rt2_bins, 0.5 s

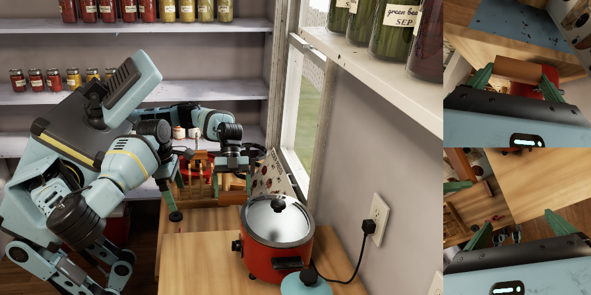R 442 -234 370, 26 0 -97, 0 -100 0, 110. L 603 -111 300, 10 -64 -76, 99 16 0, 93. Base. Camera 638 -1146 1004, -6 89 -46, 100 8 1

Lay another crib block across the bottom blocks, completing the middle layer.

0 128 128 128 128 128 128 0 105 197 168 128 128 128 60 128 128 128
